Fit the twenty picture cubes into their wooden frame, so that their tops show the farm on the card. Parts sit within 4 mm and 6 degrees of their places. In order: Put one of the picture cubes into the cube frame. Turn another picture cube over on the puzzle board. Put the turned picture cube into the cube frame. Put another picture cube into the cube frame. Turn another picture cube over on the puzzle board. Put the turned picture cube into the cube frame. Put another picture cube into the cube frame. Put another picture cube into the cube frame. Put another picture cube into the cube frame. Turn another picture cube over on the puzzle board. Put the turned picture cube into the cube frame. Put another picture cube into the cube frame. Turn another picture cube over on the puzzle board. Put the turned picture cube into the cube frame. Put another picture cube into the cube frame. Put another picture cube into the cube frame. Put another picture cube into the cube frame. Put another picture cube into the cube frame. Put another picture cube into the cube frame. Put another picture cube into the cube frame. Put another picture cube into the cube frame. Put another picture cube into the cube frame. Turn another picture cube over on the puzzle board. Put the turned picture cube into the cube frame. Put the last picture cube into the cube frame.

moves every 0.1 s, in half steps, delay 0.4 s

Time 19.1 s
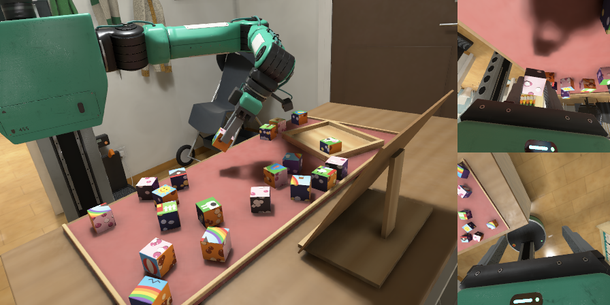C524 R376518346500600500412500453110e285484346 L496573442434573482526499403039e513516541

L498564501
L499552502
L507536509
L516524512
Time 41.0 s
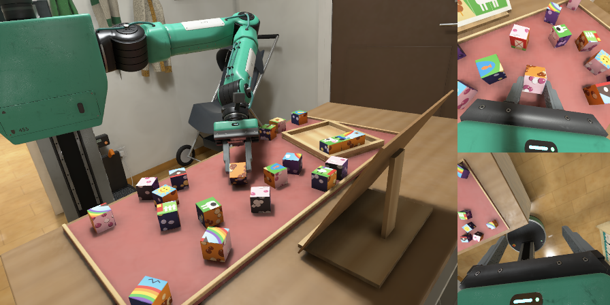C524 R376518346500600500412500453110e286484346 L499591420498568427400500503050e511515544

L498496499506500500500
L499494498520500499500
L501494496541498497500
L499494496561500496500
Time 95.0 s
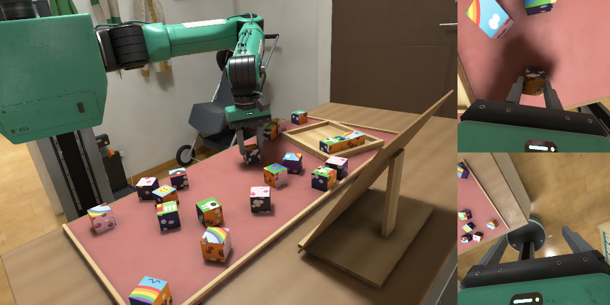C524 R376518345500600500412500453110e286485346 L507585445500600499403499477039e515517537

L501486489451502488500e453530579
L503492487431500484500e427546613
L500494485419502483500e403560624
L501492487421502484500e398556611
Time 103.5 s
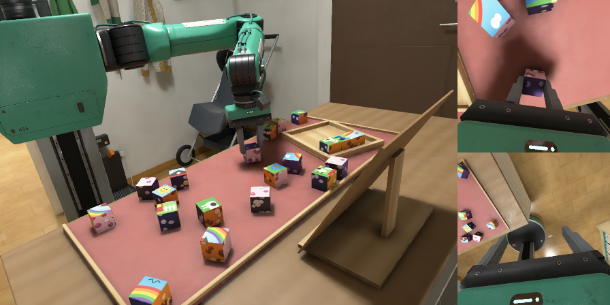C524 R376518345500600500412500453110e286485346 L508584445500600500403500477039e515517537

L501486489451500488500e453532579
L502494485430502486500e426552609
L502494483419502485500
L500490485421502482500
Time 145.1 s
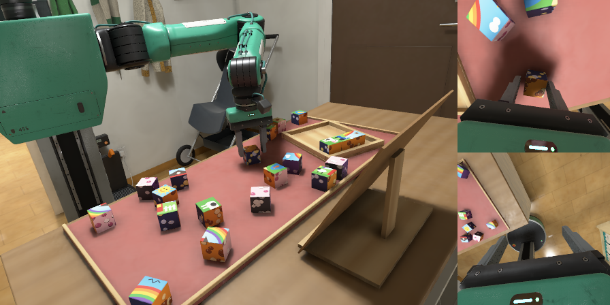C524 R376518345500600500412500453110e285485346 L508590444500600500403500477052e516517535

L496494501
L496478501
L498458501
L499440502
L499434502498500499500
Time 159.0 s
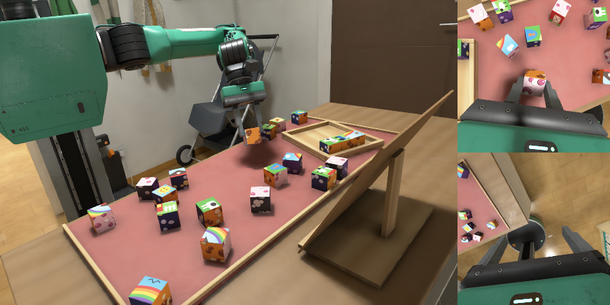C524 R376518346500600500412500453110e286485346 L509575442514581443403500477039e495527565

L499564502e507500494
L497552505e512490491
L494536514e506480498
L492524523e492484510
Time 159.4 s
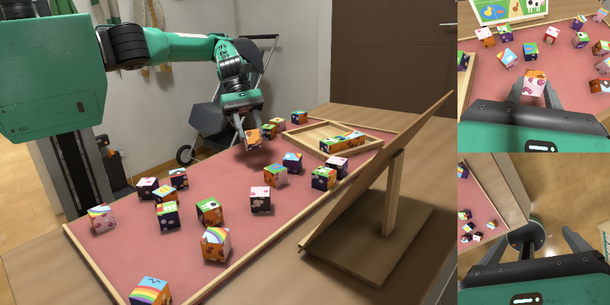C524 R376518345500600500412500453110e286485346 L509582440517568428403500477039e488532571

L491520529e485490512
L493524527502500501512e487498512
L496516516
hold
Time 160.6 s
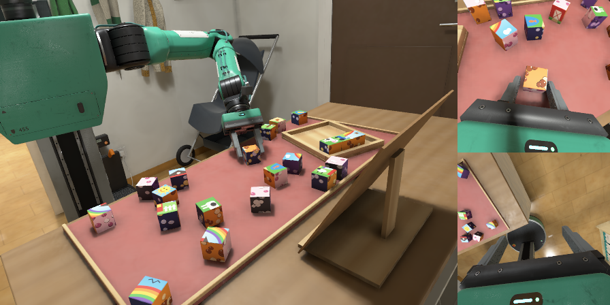C524 R376518346500600500412500453110e286485346 L508592446515575435403500477052e490527570

L499488498561500512500
L498490499544500509500
L497494503522500504500
L497496503509500502500
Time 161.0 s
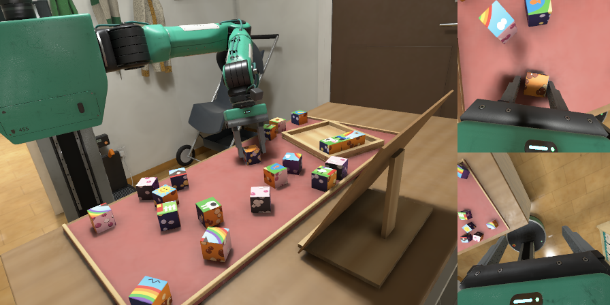C524 R376518345499600500412500453110e286485346 L508590444504599486403500477052e510519547

L499498502
hold
hold
L496498501499498498500
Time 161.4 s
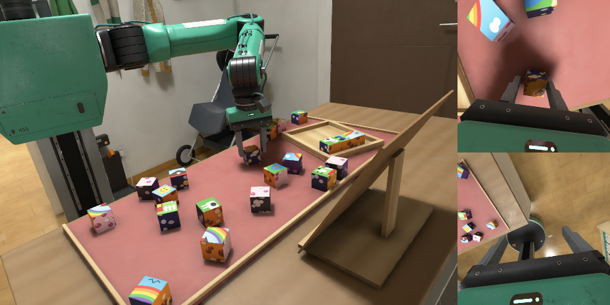C524 R376518346500600500412500453110e286485346 L508590445500600500403500477052e515517535

L492496502499496498483
L492496502500498500500
hold
hold
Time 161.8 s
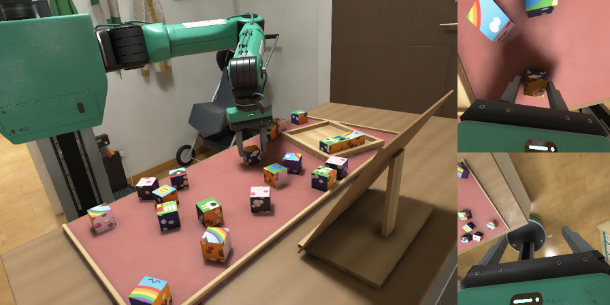C524 R376518345500600500412500453110e285485346 L508590444501600500403501477052e516517535

L498496501
L499480502
L499460502
L498440501
L498434501498500499500
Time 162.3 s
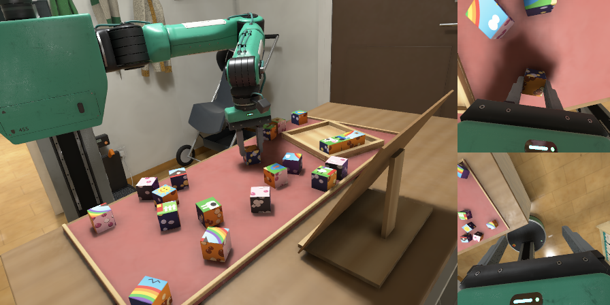C524 R376518345500600500412500453110e286485346 L507589445500600500403500476039e516517535

L499448498489500497500
L501468496474500495500
L502486491451500488500e454528581
Re502496499 L503494487429502484500e427546613
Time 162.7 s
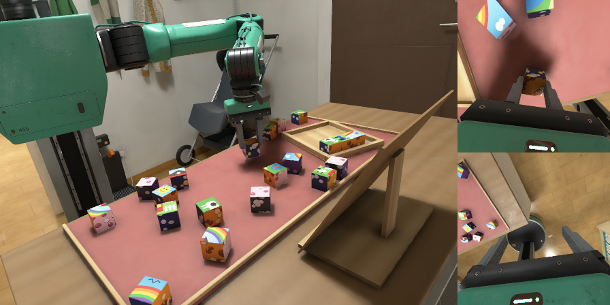C524 R376518345500600500412500453110e286485346 L507581445500600500403500476039e515517537

L500494485421502482500e407556623
L500490485421502482500e400552610
L499492490438502486500e417542583
L498498494458502491500e443528549
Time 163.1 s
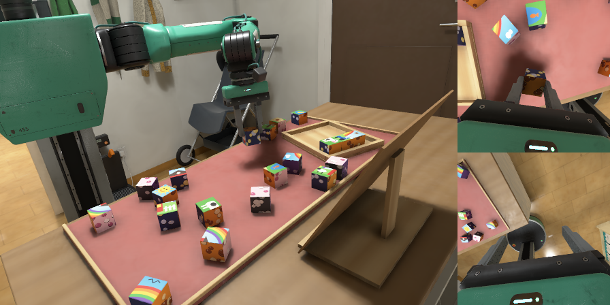C524 R376518345500600500412500453110e286485346 L508575443507597475403501476039e505522553

L497528497478502496500
L498558501491500498509
L499564502e508502492
L497552505e511496489
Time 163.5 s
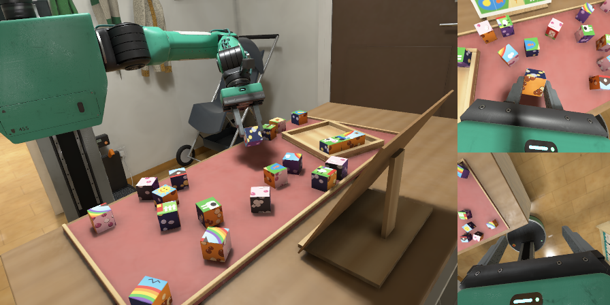C524 R376518346500600500412500453110e285484346 L509574441517571431403500477039e489531570

L494534514e504484499
L492526523
L493522527
L493524527502500501512
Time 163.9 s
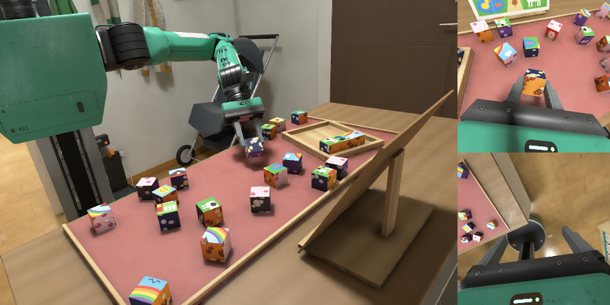C524 R376518345500600500412500453110e286484346 L509586441517568428403500477040e489531570

L496514516
hold
hold
L498498501502500499500
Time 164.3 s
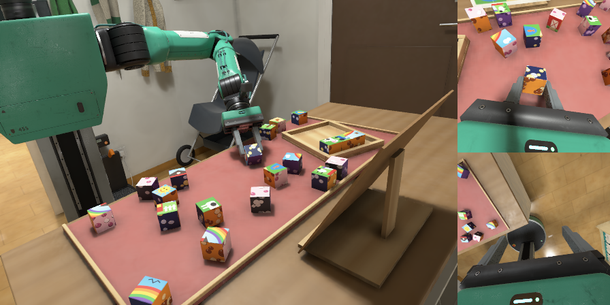C524 R376518346500600500412500453110e285484346 L508591445517567428403500477042e486529573

L498496501513500503500
L500494500529500507500
L501494498551500511500e575470434
L503494495568500514500
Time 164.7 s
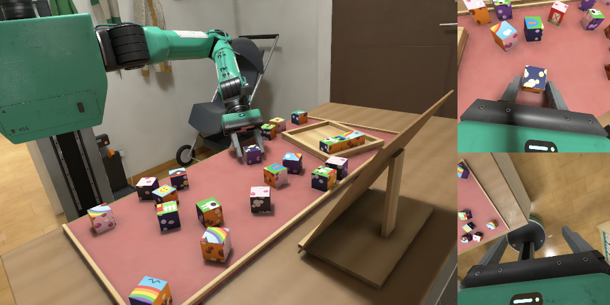C524 R376518345500600500412500453110e286484346 L508592446517568429403500477052e486528573

L501490496576500514500
L499488496576500514500
L498488499561500512500
L498490499542498509500
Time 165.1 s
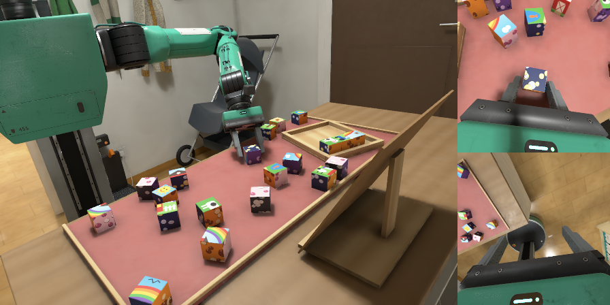C524 R376518346500600500412500453110e286484346 L508591445510589455403500477052e500523560

L499494502522498504500
L499496502508500500500
hold
hold
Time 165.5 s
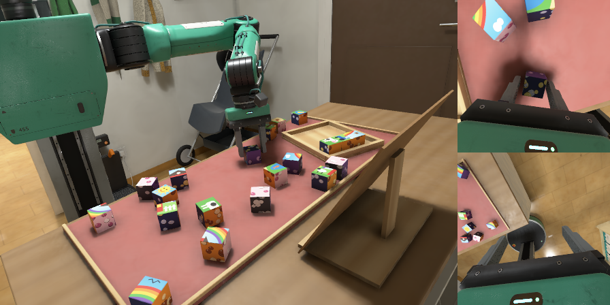C524 R376518345500600500412500453110e286484346 L508590444501600493403500477052e515517538

L498500501500500500483
hold
L498498501
hold
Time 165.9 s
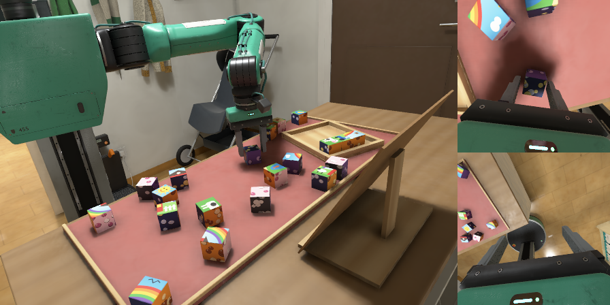C524 R376518346500600500412500453110e285484346 L508589445501600500403500477052e516517535

L498494501
L498478501
L498460501
L498442501
L498434501
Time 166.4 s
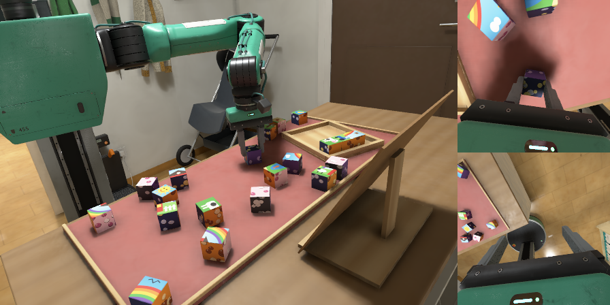C524 R376518345500600500412500453110e285484346 L508589444500600500403500477039e516517535

L499446498489500497500
L499468496474500495500
L500486492450500491500e452528584
L499494488430500486500e427548611
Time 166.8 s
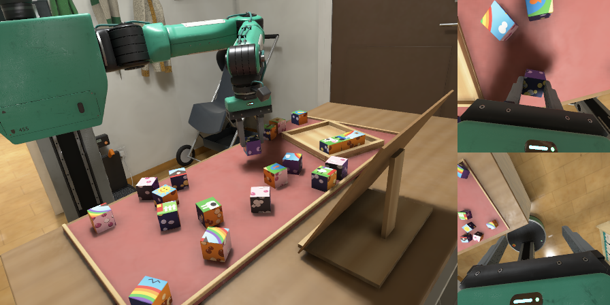C524 R376518345500600500412500453110e285484346 L508578444501600499403500477039e515516537

L498494486421500482500
L499490488421502482500
L498490492438502486500e415542583
L496498495458500491500
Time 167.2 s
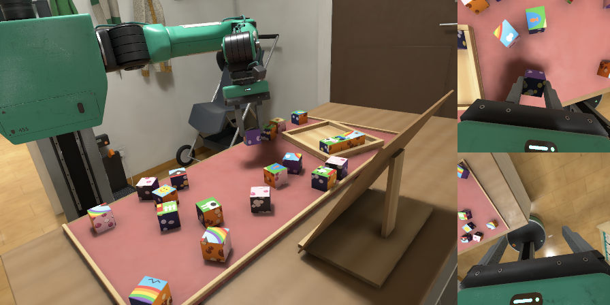C524 R376518345500600500412500453110e285484346 L509575443507595468403500477039e506522553

L497528497478500496500
L498560499491500498509e497506503
L498564501e507504494
L497550505e512490491
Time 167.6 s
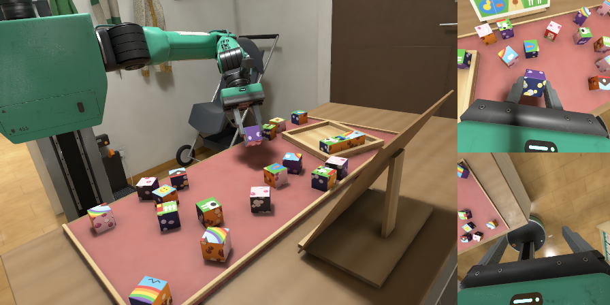C524 R376518346500600500412500453110e285484346 L509575440517569430403500477039e489531570

L495534514e506480498
L492526523
L491522527
L493524527502500501512
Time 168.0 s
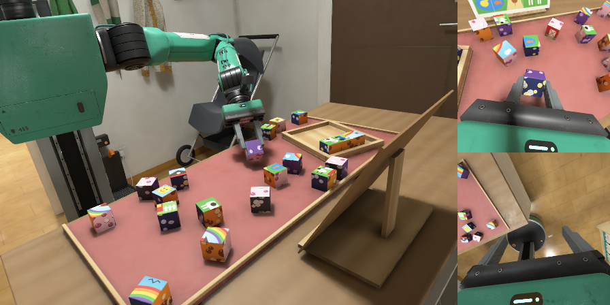C524 R376518345500600500412500453110e286484346 L509586440517568429403500477040e489531570

L497516518
L500506506
hold
L498498501502500499500
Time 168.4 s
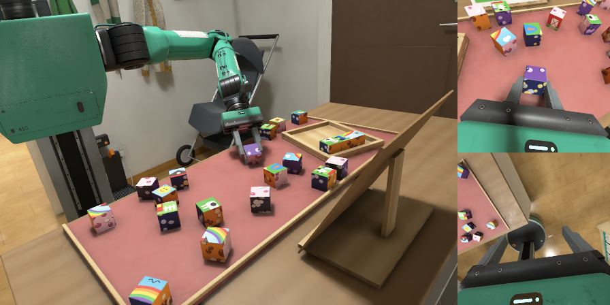C524 R376518346500600500412500453110e285484346 L508592446517568429403500477052e486529573

L498496501513500503500
L499494498528500505500
L501492496548500510500e573472434
L503492495568500514500e599472398
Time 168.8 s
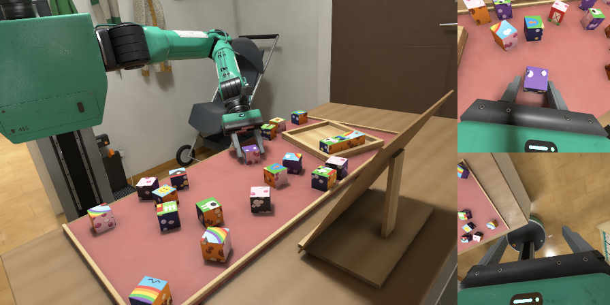C524 R376518345500600500412500453110e286484346 L508592446517569430403500477052e486528573

L501492498577500516500
L499488498577500516500
L498488499561500512500
L498490499543500507500
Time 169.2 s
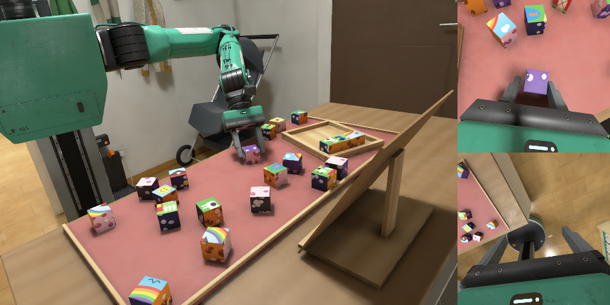C524 R376518345500600500412500453110e286484346 L508591445509592461403500477052e499523561

L498494501524500504500
hold
hold
hold
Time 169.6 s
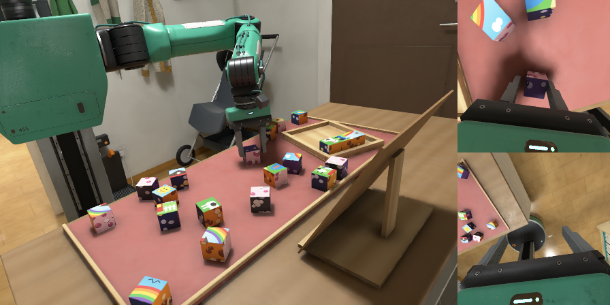C524 R376518345500600500412500453110e286484346 L508590444501600496403500478052e515517538

L495498504500498500500
L491498505500498500483
hold
hold
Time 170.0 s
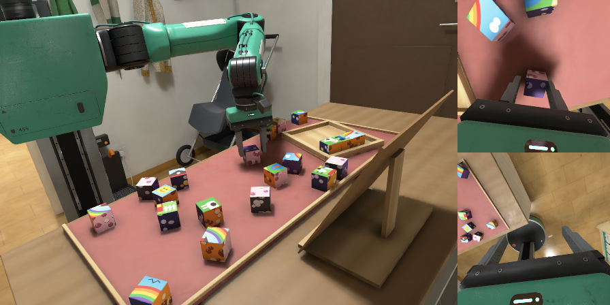C524 R376518346500600500412500453110e285484346 L508590444500600500403500478052e516517535

hold
L498496501
L498480501
L498458501
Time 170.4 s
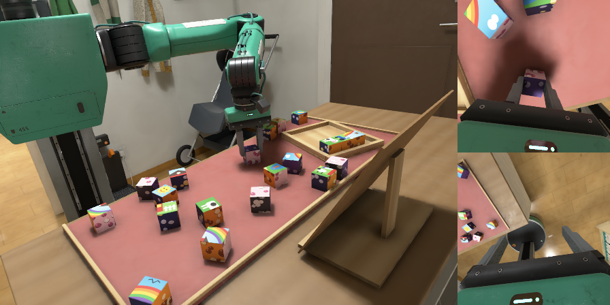C524 R376518345500600500412500453110e285484346 L507590445500600500403500477039e516517535

L496440501
L498434501498498499500
L499448498489498497500
L501468496473500493500
L502486491451502488500
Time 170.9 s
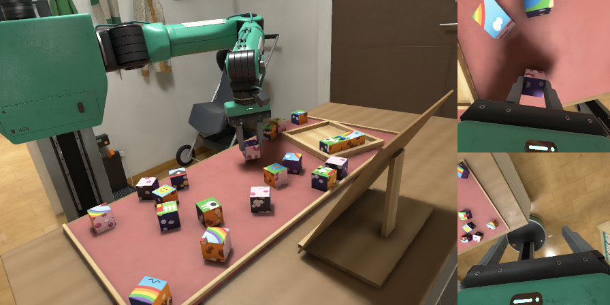C524 R376518345500600500412500453110e285484346 L507582445500600500403500477039e515517536

L503494487432502486500e429544611
L502494485421502482500e407556623
L500492485419502483500e398556611
L499490490436502486500e416540581
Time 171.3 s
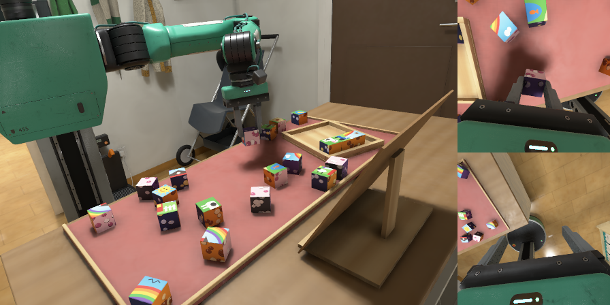C524 R376518345500600501412500453110e285484346 L508575443505598481403500477039e510519546

L500498494458500491500e445528548
L499528496478500496500
L498558501491500498509
L497564503
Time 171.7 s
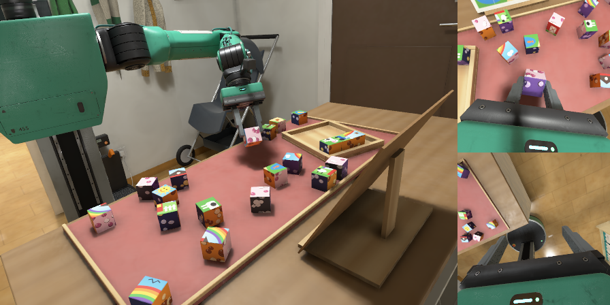C524 R376518346500600500412500453110e285484346 L509574441515575435403500477039e491529568

L497552505
L495536514e505486496
L492524523e494484508
L491522527502500501500e487494512
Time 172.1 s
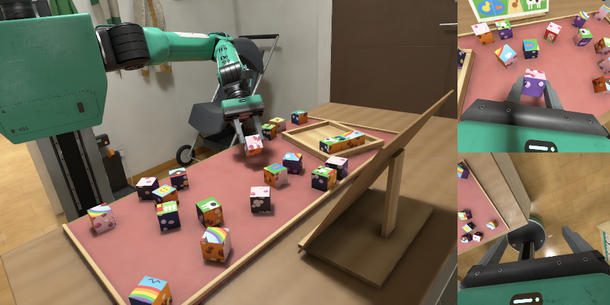C524 R376518345500600500412500453110e286484346 L509585440517568428403500477040e488531570

L492524525502500501512e488498509
L496516516e495498504
hold
hold
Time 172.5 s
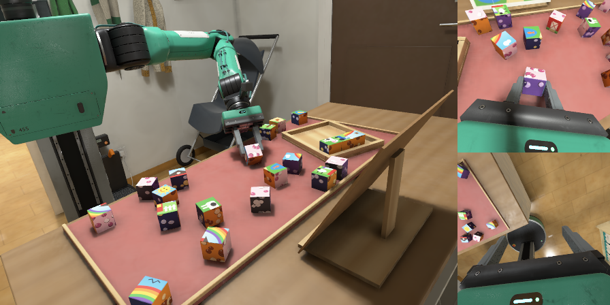C524 R376518346500600500412500453110e286484346 L508591445517568428403500477040e487529572

L498498501502500499500
L498496501513500503500
L500494500529500507500
L501494498551500511500
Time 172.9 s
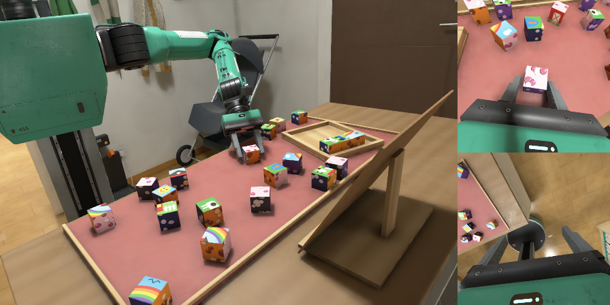C524 R376518345500600500412500453110e286484346 L508592446517568429403500477052e486529573

L503494495568500514500
L501490496577500516500
L499488496576500514500
L498488499563500512500
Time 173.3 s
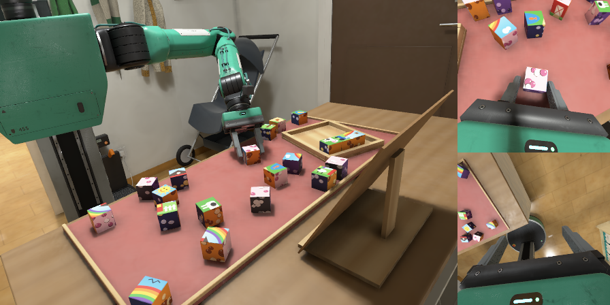C524 R376518346500600500412500453110e286484346 L508592445512585448403500477052e494524566

L498490501543500507500
L499494502522500504500
hold
hold
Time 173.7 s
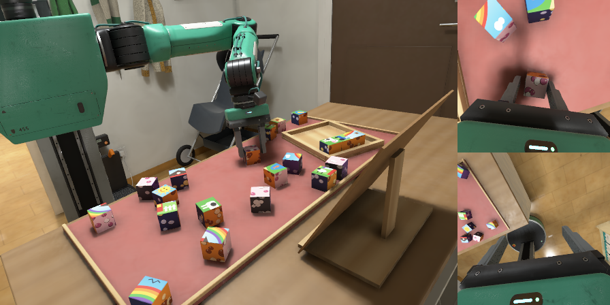C524 R376518345499600500412500453110e286484346 L508590444502600494403500477052e513518541

hold
L496498499
L492498502500500500483
hold
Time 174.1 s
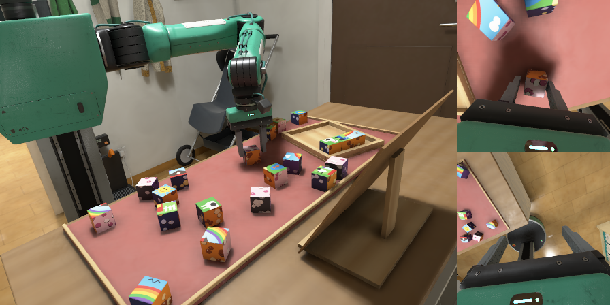C524 R376518346500600500412500453110e285484346 L508590445500600500403500477052e516517535

hold
hold
L498494501
L498478501
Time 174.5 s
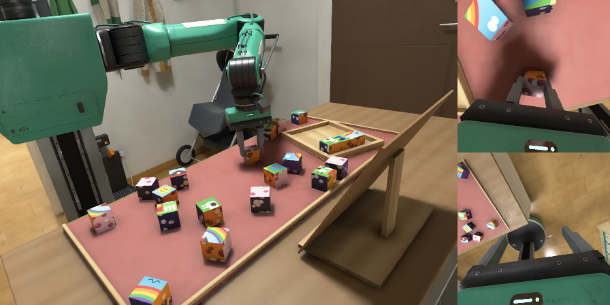C524 R376518345500600500412500453110e285484346 L507590445500600500403500477039e516517535

L498458501
L498440501
L498434501499500498500
L498448499489500497500
L501470496474500495500
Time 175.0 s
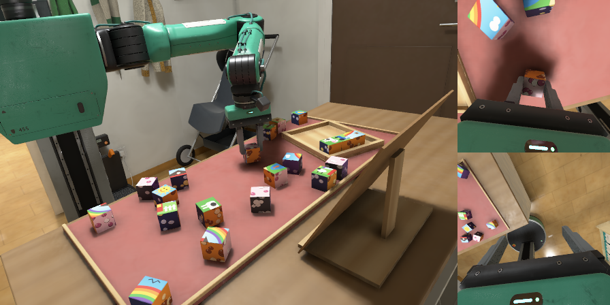C524 R376518345500600500412500453110e285484346 L507584445500600499403500478039e515517536

L502486491451500488500e454528581
L503492487431500484500e428546615
L500494485419500483500e405556623
L500492485419502485500e398552613
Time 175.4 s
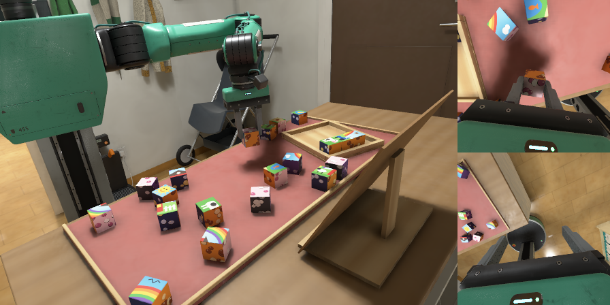C524 R376518345500600500412500453110e285484346 L508576444502600491403500478039e513517542

L500492492439502488500e417540583
L500496494458500491500e446528544
L499528496478500496500
L498558499491500498509
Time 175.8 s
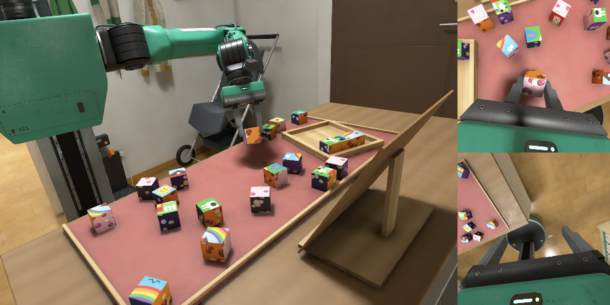C524 R376518346500600500412500453110e285484346 L509574441514578438403500477039e495527565

L496564501
L497552505
L495536514e504486499
L492524525
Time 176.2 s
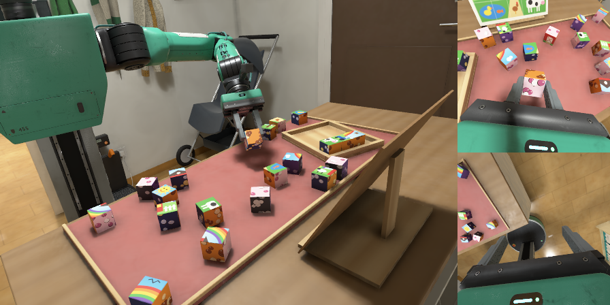C524 R376518345500600500412500453110e286484346 L509582440517568428403500477040e488531571

L491520529
L493524527502500501512
L496516516
L498508507502500499500
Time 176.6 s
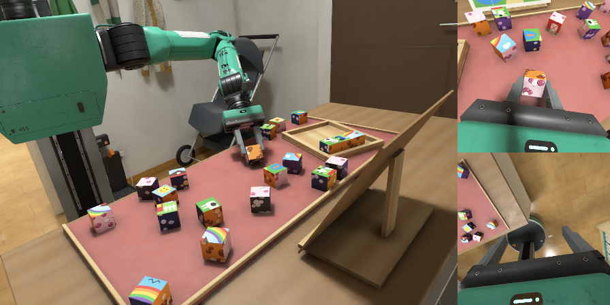C524 R376518345500600500412500453110e286484346 L509589442517567428403500477040e488529571

hold
L498496501502500499500
L500494500513500503500
L499494498529500507500
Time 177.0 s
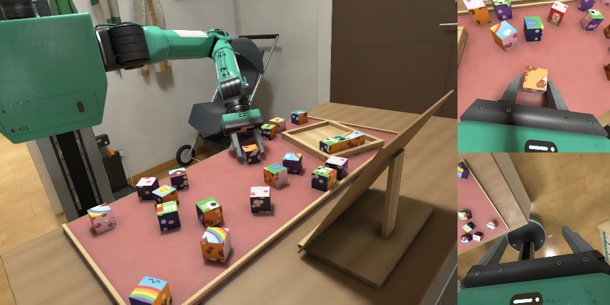C524 R376518345500600500412500453110e286484346 L508592446517568429403500477052e486528573

L501494496551500511500e575476432
L501494496568500514500
L501490496576500514500
L499490498576500514500
